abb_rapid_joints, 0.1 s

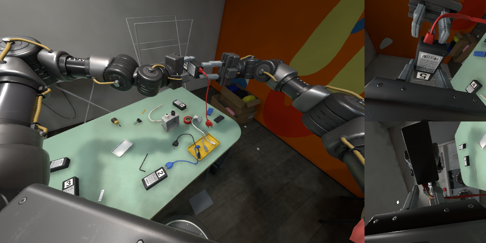R joints 88 13 -78 56 -23 77 -15, 584 49 419, -51 86 8, -6 6 -100, 32. L joints 109 43 -106 124 -9 -51 -160, 632 111 411, 89 -45 -8, -6 6 -100, 50. Torso joints 766. Base. Head 14 46. Camera 129 20 613, 67 17 -72, 24 -97 0
T_ROB_R: MoveAbsJ [87.9,12.9,-78.1,55.8,-23.2,77.1,-15.3], vmax, fine, tool0;
T_ROB_R: g_MoveTo 32.5;
T_ROB_L: MoveAbsJ [108.9,42.6,-106.2,124.1,-9.4,-50.9,-160.4], vmax, fine, tool0;
T_ROB_L: g_MoveTo 49.8;
Set_torso [765.9];
Set_base [0.0,0.0,0.0];
Set_head [14.0,45.9];

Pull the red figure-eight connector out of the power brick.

T_ROB_R: MoveAbsJ [87.5,12.5,-77.3,57.4,-23.4,75.1,-15.1], vmax, fine, tool0;
T_ROB_L: MoveAbsJ [108.9,42.6,-106.1,124.2,-9.3,-50.9,-160.4], vmax, fine, tool0;
T_ROB_L: g_MoveTo 40.0;
Set_head [13.9,45.9];
